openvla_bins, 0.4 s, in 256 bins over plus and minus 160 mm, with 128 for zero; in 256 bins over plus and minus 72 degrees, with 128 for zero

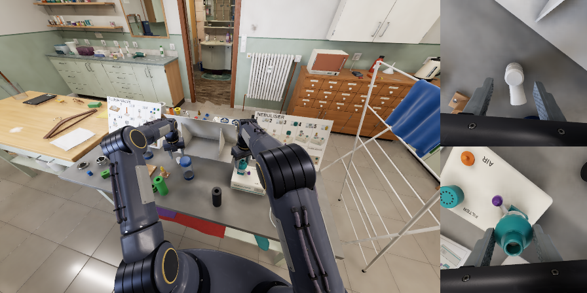R 110 87 734, 1 73 68, -90 30 -32, 50. L -257 56 884, 0 73 68, 97 -17 18, 54. Base. Head 14 43. Camera 708, 0 -73 -68

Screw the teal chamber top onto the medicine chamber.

128 128 128 128 128 128 144 128 128 128 128 128 128 126 128 128 128 128 128
